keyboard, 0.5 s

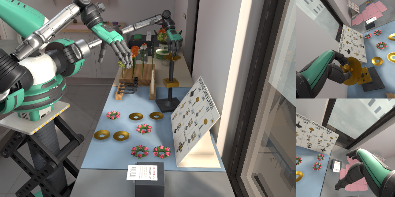R -118 273 808, -1 100 0, 94 1 -34, 96, tips 15 -12 123, 21 106 124, 4 106 125, -13 107 122, -28 104 102. L 141 397 1320, 2 100 -4, -41 4 91, 23, tips 16 -28 124, 25 -66 126, 6 -67 125, -11 -43 56, -22 -42 51. Base. Camera 743, 0 46 89, 100 -1 0

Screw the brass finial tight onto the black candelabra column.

L> q8 z3 thumb 2 10 3 index 1 -8 2 middle 0 -6 2
